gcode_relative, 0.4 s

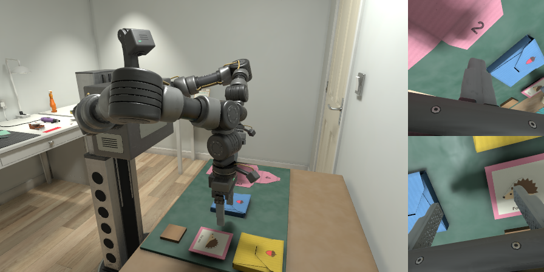R 517 -269 81, 3 0 -100, 1 -100 0, 94. L 470 36 96, 5 -40 -91, 55 -75 36, 0. Base. Camera 673 -869 521, -33 89 -32, 94 34 -1

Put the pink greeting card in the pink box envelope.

T1 G91 G1 X-18.1 Y-61.6 Z-5.3 A0.0 B1.1 C-0.5 S110.0
T2 G91 G1 X9.6 Y108.3 Z6.4 A5.2 B8.7 C24.5 S0.4
